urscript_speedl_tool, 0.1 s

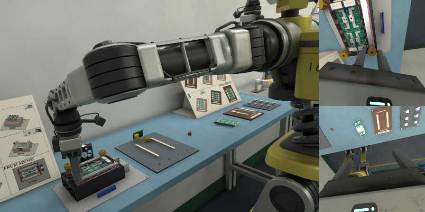R 393 66 1056, 0 100 0, 75 0 66, 110. L -255 347 579, 0 100 0, 32 0 -95, 31. Base. Camera 428, -2 28 96, 100 7 0

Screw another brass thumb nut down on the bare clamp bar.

speedl(in_tool([0.000, 0.000, 0.000, 0.00, 0.00, 0.00]), a=5) # right
rq_move(0) # right
speedl(in_tool([0.000, -0.005, -0.005, 0.01, 0.00, -2.25]), a=5) # left
rq_move(184) # left
set_base([0.000, 0.000, 0.00])
